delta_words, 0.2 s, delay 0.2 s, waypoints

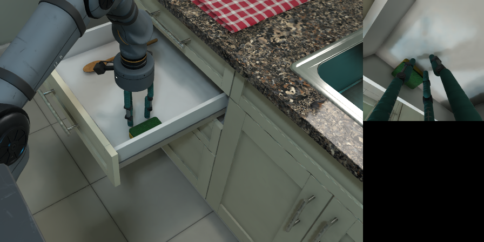R -69 854 746, 1 100 0, -58 0 81, 47. Camera 889, 5 76 65, 100 -7 0

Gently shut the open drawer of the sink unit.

R left 33 up 71 away 2 tipaway 0 close 40
